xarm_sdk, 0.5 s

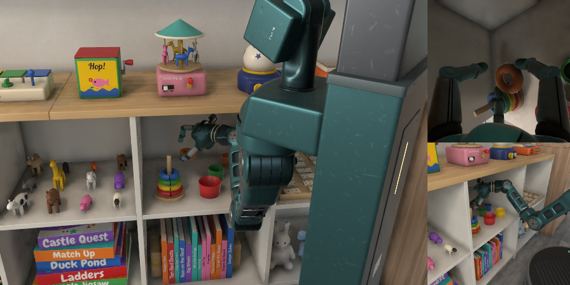R 578 -333 569, 76 0 -64, -64 0 -76, 61, tips 0 -31 149, 37 21 152, -37 21 152. Camera -266 679 1208, 52 -74 -42, -81 -59 2
arm.set_servo_cartesian([577.9, -332.8, 568.9, -130.1, 0.0, -89.9])
arm.set_gripper_position(349)
arm.move_thumb(0.0, -31.0, 149.3)
arm.move_index(36.9, 21.3, 152.2)
arm.move_middle(-36.7, 21.2, 152.1)

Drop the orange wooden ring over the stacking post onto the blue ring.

arm.set_servo_cartesian([555.0, -244.5, 632.3, -124.4, 0.3, -88.7])
arm.set_gripper_position(265)
arm.move_thumb(0.0, -30.8, 149.0)
arm.move_index(20.7, 11.7, 147.8)
arm.move_middle(-20.6, 11.7, 147.7)
